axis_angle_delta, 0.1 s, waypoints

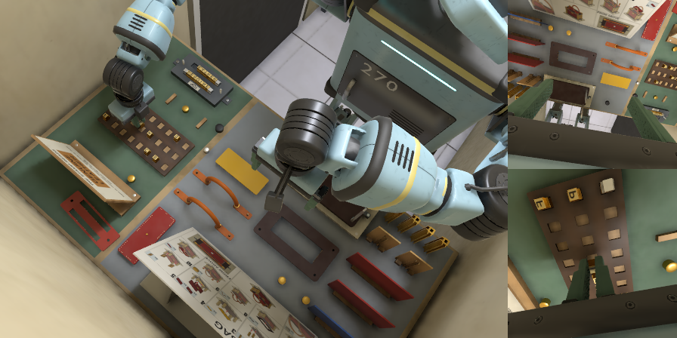R 440 -512 49, 1 1 -100, -100 3 -1, 10. L 459 -60 398, 0 0 -100, 0 -100 0, 110. Base. Camera 729 6 1115, -33 -16 -93, -62 78 9

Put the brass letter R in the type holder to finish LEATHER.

right position: -4.4 -0.9 2.0; rotation: -0.86 0.51 -0.07 0.6; gripper: 0.0
left position: 0.0 0.0 0.1
base: -0.1 0.0 0.0
